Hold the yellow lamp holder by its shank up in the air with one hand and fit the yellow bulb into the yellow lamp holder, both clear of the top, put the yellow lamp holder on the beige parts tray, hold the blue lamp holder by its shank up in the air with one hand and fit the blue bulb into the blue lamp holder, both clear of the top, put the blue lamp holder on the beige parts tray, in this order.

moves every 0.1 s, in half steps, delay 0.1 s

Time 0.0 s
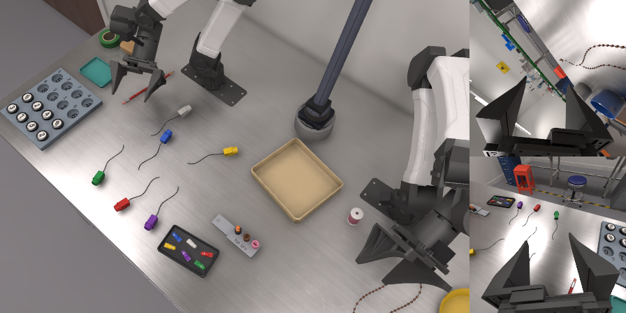C560 R435702415476546414403480517075 L560700308437551442575559471075

hold
R509500496505494503500 L490498501498504499500
R521500492513486510500 L475496503496510495500
R533500487520478517500 L456496506492520490500
R540504484525472520500 L438498509490528485500
R543506484527472521500 L427502512489532484500
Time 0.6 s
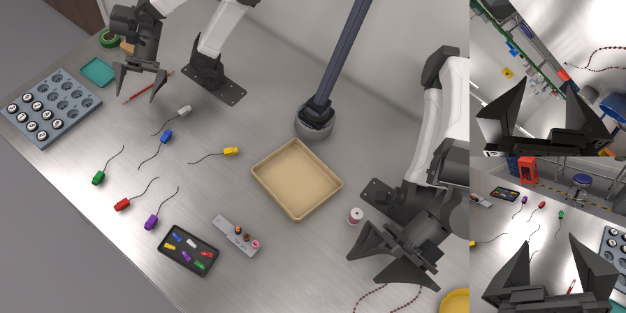C560 R439702413480551416404472505075 L554700309434553447574555462075

R544508485527472521460 L419506514487534483460
R546508486527470521460 L418510516488536481460
R546508486527470521475 L417506517488536481460
R545506488527472521500 L420506517487536483471
R542506485527474521500 L421508518487536483500
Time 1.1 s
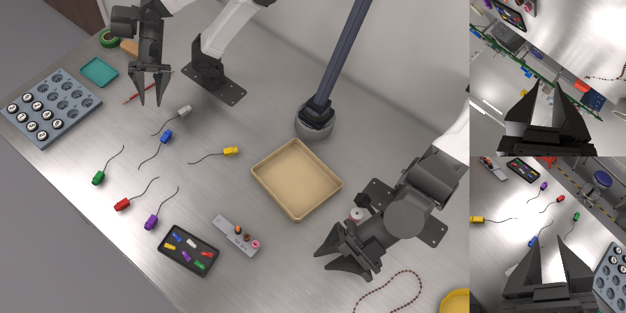C560 R449704409489565425412458477034 L536702313429559463566541437019

R542508485527472521500 L421510518487536483500
R542510485527472521500 L420510517489538484500
R541512487528472519500 L419512518490538482500
R541510487527472521500 L419514518489538479500
R541510487527472521500 L422516521489536479500
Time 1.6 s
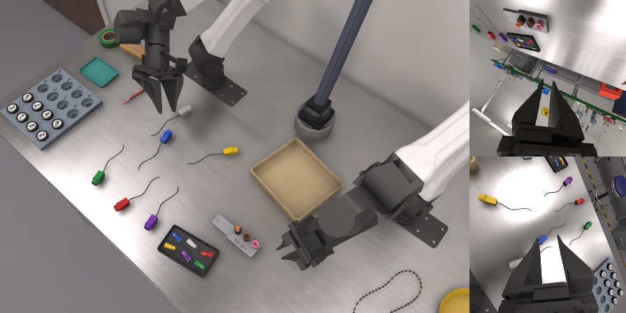C560 R459705406492578438428452449034 L518704318429567479549527417016

R541510487527472521500 L425518523489538479500
R540512489527472521500 L425520523490538482500
R540514489527472521500 L424520522490538482500
R540514489527472521500 L424520522493538481500
R540512489527472521500 L424520522493540481500
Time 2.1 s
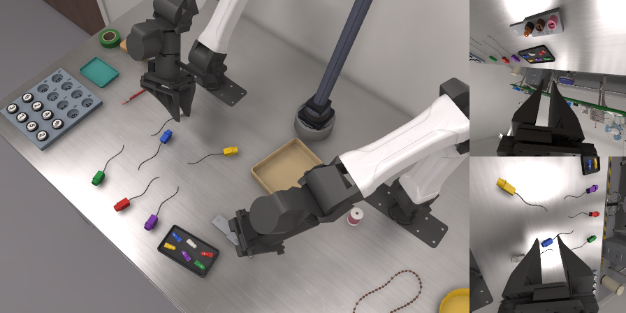C560 R468708402490588453451455426034 L500708323435576494525514404016

R540512489526472523500 L425520523491540480500
R540512489526472523500 L427522524490538482500
R541512487526472523500 L425524523490538482500
R539514486527472521500 L428524519491538480500
R539514486527472521500 L434524516490534482500
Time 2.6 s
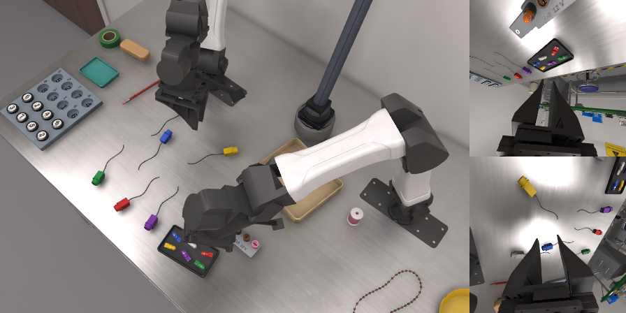C560 R477711399483594469477466409034 L482712328447584506496505400016

R539514486527472521500 L442524514490530482500
R539516486526472523500 L452524513490526485500
R537518485526472523500 L459522510493522489500
R534518486524474522500 L467522508495518490500
R531520488521476520500 L473520507496516491500
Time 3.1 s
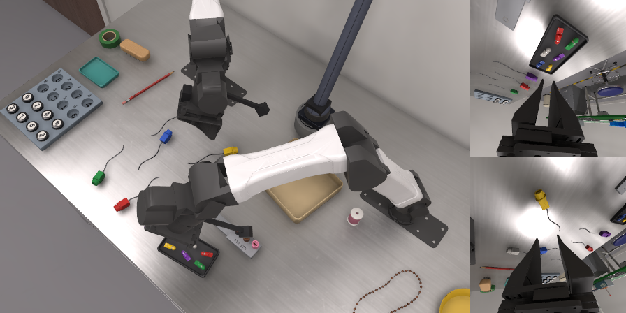C560 R486715395473595484504484401034 L470717331458590511475500403016

R527522491518480516500 L478520505497514493500
R521522492515482514500 L482518506496510495500
R514524492512486512500 L486520503498508496500
R509524494508490507500 L489520503498506496500
R506522494 L492520502
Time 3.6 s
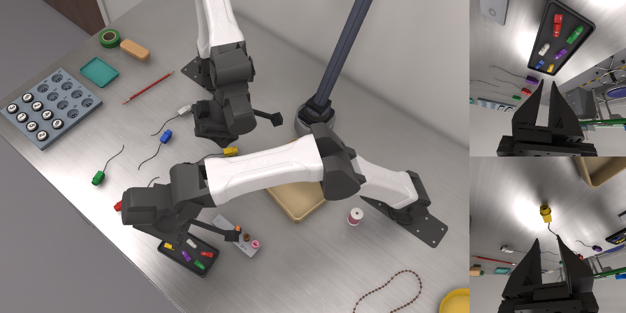C560 R492720393464593491519498402034 L465721332463592512466499406016

R502516497501498503500 L493514500
L496510500499502502500
hold
R498502499
hold
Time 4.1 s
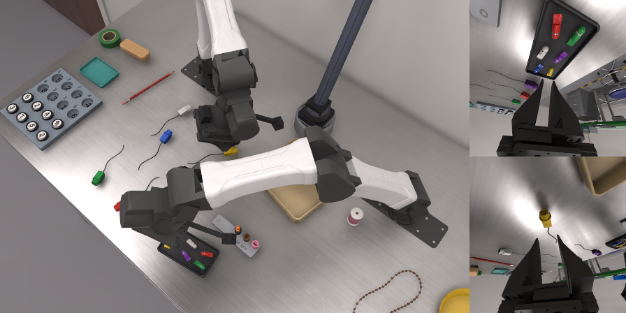C560 R492722393463593491521499402034 L464724332464592512465499406016

hold
R501504498500500500500 L498498499
R505512499501498498500 L500504496502502497500
R513520498501498494500 L503512490503504495500
R513528498500498493500 L502524492503504495500
R510532499 L502532492503502495500
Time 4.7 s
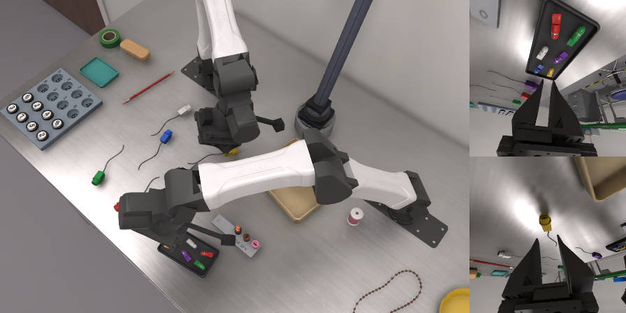C560 R494725393465593491521499402034 L464725331466593514464500407016

R504530500 L499532495502502497500
R503528499 L498526496
R502522501 L497520498
R502516501 L498518499
R502510501
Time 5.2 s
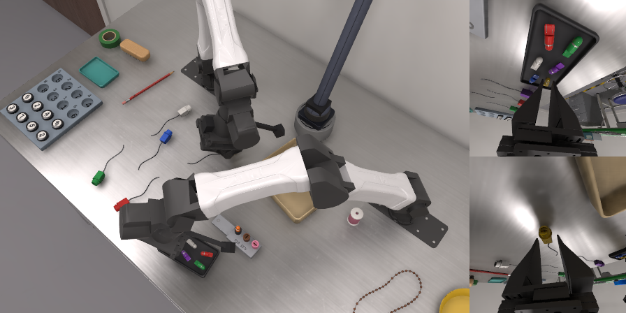C560 R494731393466594491522498402034 L464730330468593514464502407016

hold
hold
L499504502
R502502501501498498474 L499504502500502500490
hold
hold
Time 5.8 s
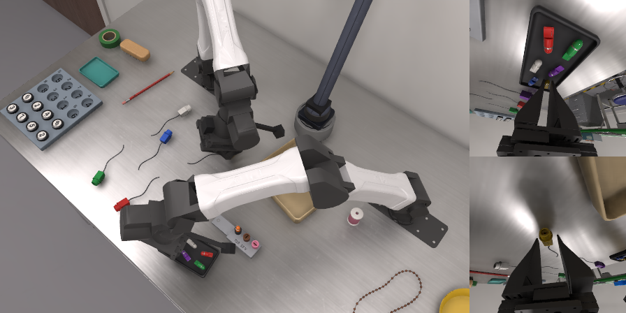C560 R494731393467594491522498403034 L464731330468594514463502407009

R503500499
hold
hold
hold
hold
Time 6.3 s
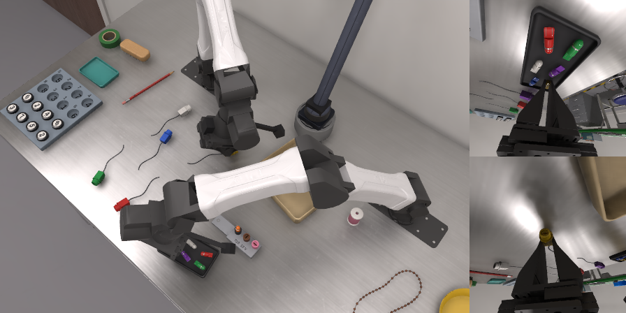C560 R494731393467594491522498403015 L464731330468594514463502407008

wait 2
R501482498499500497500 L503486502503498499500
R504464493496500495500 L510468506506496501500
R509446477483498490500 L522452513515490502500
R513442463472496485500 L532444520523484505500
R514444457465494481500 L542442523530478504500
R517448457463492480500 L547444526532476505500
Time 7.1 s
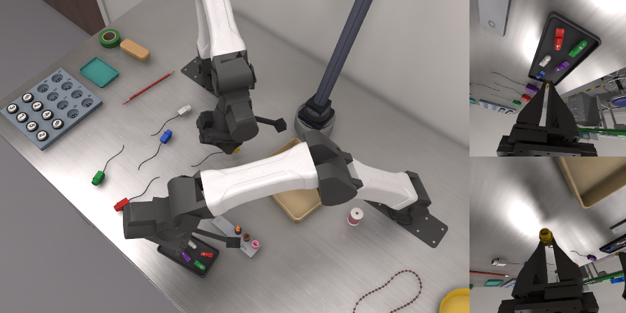C560 R495723389472594482523488403015 L467724332466592520468508406008

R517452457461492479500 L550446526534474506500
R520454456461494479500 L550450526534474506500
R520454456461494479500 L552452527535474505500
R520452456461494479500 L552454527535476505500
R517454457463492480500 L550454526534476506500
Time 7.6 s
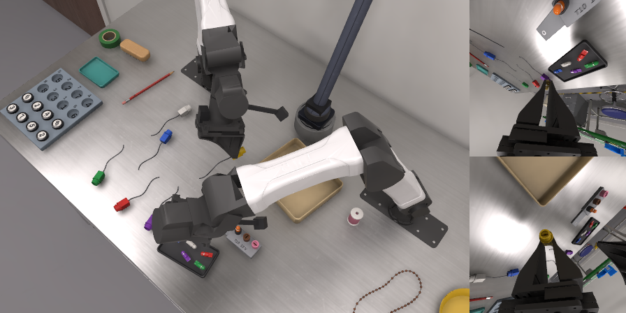C560 R499712379488587453522456413015 L479713338456583535486532406009

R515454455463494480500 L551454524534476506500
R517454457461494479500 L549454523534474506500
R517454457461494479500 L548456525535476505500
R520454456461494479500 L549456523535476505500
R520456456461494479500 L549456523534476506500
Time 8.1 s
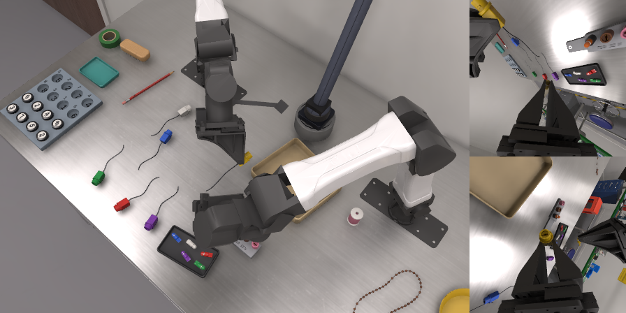C560 R503702369503570429517430431015 L490703343445570545502556417009

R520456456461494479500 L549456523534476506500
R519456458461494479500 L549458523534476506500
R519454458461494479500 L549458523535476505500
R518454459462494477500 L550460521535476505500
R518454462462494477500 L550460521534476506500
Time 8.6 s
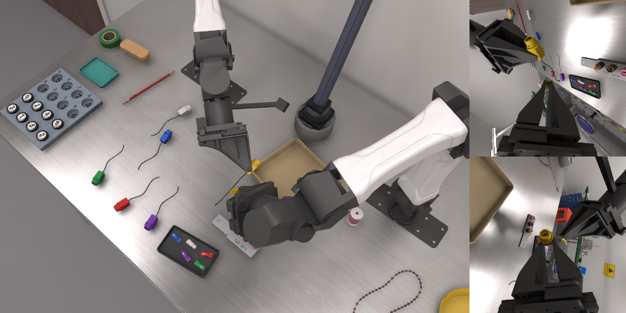C560 R507692359516544412506410456015 L502693348433555550514576436009

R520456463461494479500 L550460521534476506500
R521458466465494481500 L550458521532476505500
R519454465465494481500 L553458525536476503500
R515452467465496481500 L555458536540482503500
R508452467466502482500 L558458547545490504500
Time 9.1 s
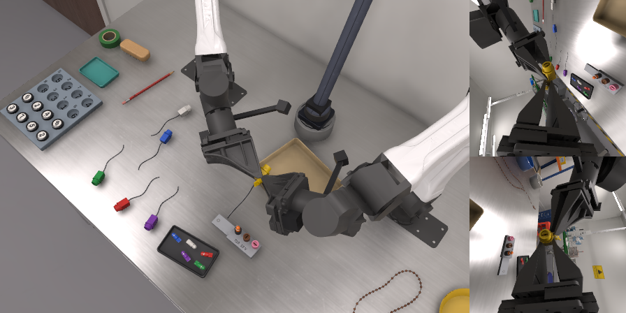C560 R513684351528517406494402481015 L512685349419541541522587457009

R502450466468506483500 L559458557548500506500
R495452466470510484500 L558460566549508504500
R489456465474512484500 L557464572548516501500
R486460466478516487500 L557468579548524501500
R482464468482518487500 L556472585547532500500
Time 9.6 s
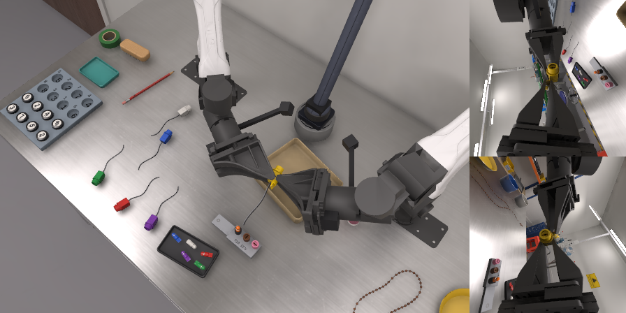C560 R518678348537495407485401499015 L517679346407530522524594475009

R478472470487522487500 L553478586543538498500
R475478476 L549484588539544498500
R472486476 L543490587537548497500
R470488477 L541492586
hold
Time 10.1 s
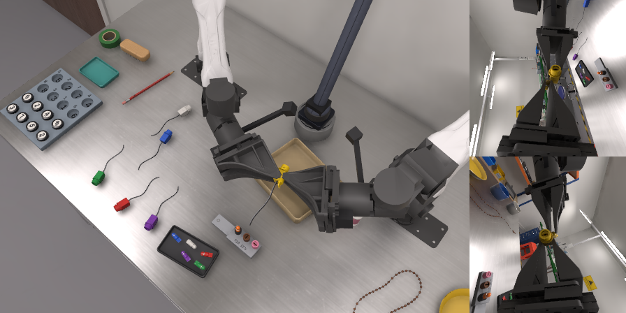C560 R520675347538486408480402507015 L519676345404524515522596485009

hold
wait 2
L546494601534554497500
L549496612539558498500
L556498620543560498500
L560498628547566496500
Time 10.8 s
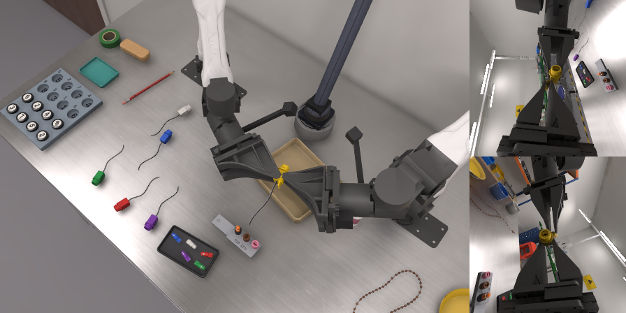C560 R520674347537486408480402507015 L519676346404523515521597487009

L566500638550572495500
R471492475500522493500 L570500647551578496500
R500500500500500500500 L500500500500500500500
hold
hold
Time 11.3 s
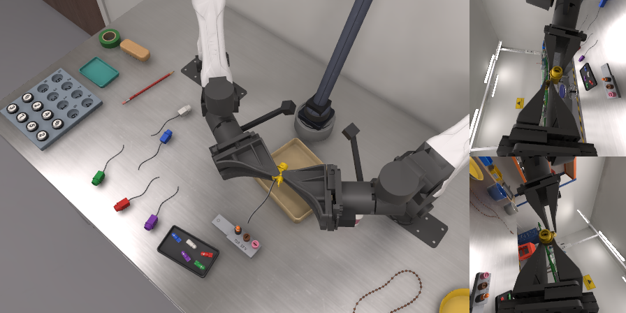C560 R520674347538484409479403509015 L518675346402516509515599494009

hold
hold
hold
R495500504 L523500528507518497500
R490500513 L538498530508522495500
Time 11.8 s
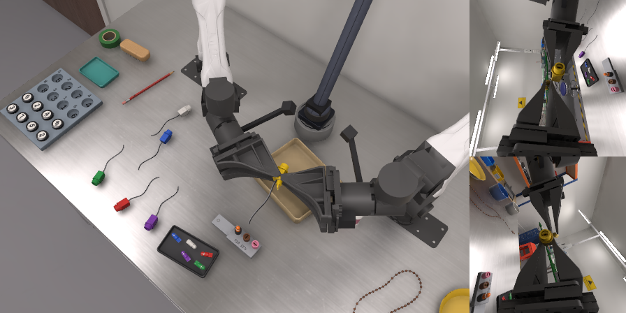C560 R520674348539485409480402508015 L518675343402518506517598490009

R478504513503510499500 L546496532510526495500
R474506505504518498500 L543496538512532491500
R474504493504522498500 L537496543515538490500
R480500483504522498500 L528498543516540493500
R487498478503518499500 L519498542516538493500
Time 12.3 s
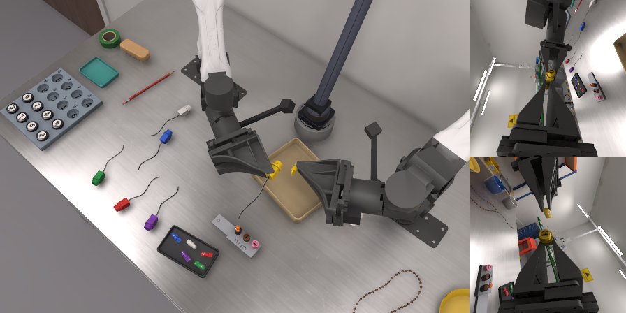C560 R516675349531486406480402508015 L526675351406522528521598494009

R491498476503516499500 L513498541513534494500
R495498478500512500500 L505498531510528495500
R500498481500510500500 L497500524508522495500
R505498484 L489502514505514496500
R507496488500504500500 L483504508
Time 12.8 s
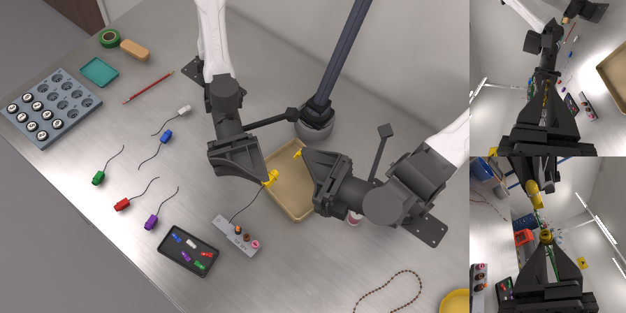C560 R515674345520487403480403509015 L528674359418522552524597498009

R505498491 L485504502
R504500493502502501500 L487504499
L491504499
hold
hold
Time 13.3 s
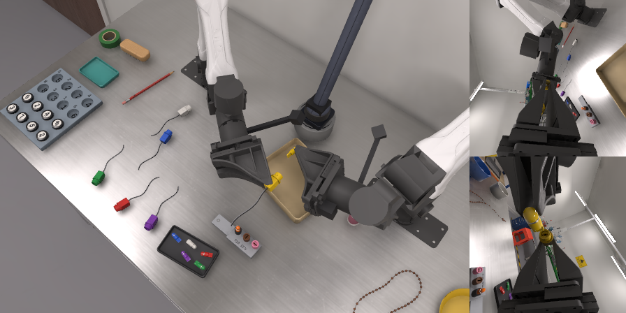C560 R516673343518487403479403510015 L526675360420522555525597499009

hold
hold
L500500493505496503500
L501500487508494507500
L501498482510492511500
L498498480509492512500
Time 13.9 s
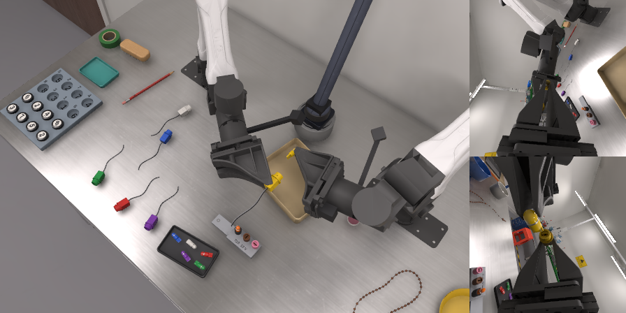C560 R516673343518487403479403510015 L525676358418518554523597502009

L497500482507492511500
L496500484506494509500
L496502484505494508500
L493502484506496506500
L492500486504498505500
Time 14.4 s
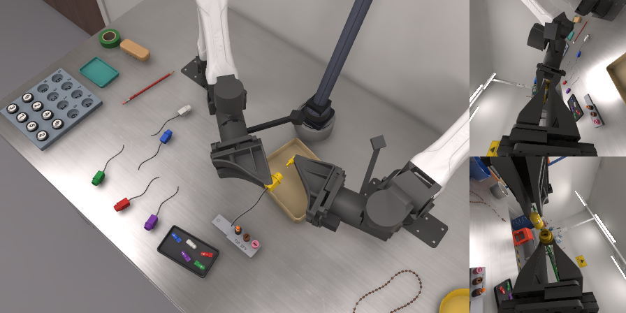C560 R516673343518487403479403510015 L524676354413509549515599508009

L489498487502498504500
L491498488
L492500490
hold
hold
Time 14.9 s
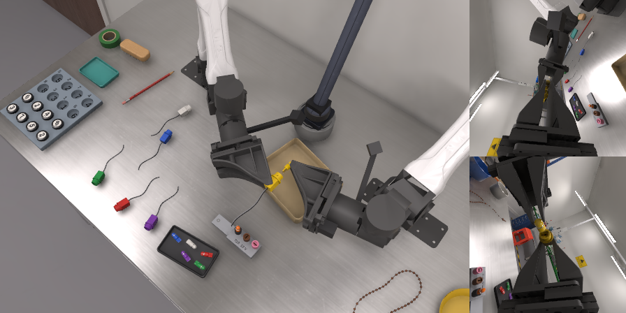C560 R516673343518487403479403510015 L522676351412507548513599510009

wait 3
L497498493497498501500
L495500490
L493500489497498501500
R500502500 L494500491
R503500502499498502500 L492500490497498501500
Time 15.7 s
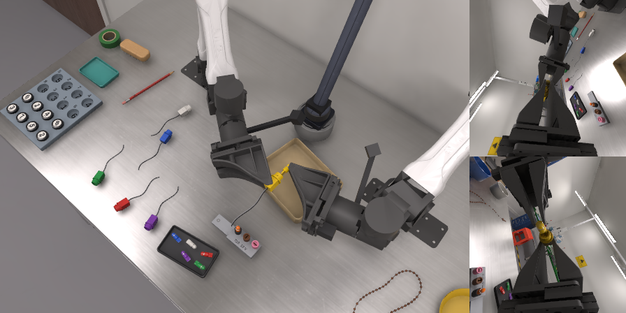C560 R516673343518487403479403510015 L521676350412508547513599509009

R507496504497496501500 L491500488497496501500
R512494507497492501500 L490500485497492501500
R514492508496490500500 L488502481497490501500
R515492509 L484504483498488499500
R519490511496488500500 L483506485
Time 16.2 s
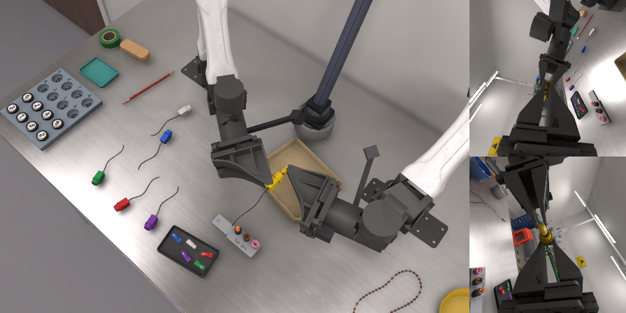C560 R516673343519486403480403510015 L520676348412508547513599509009

R522488513495486501500 L482506480497484498500
R527488517495482501500 L482506472497482498500
R529488518 L482506472
L482506472497482498500
hold
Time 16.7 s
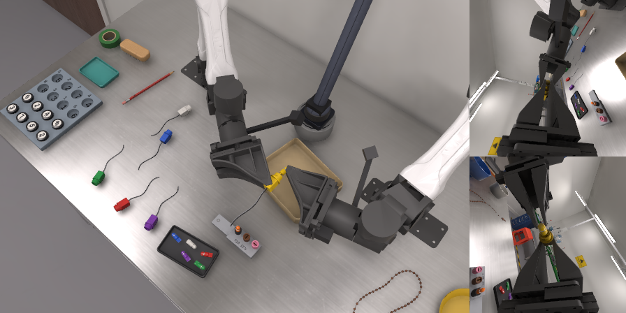C560 R516673343519486403480403510015 L520677348412508546514599509009

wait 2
R545478530490470501500 L470506456495466497500
R563472543486460501500 L460510438490452497500
R577470554483450501500 L453512420489440495500
R590466564482440503500 L447514402489428495500
R600464577481432505500 L442516383489416495500
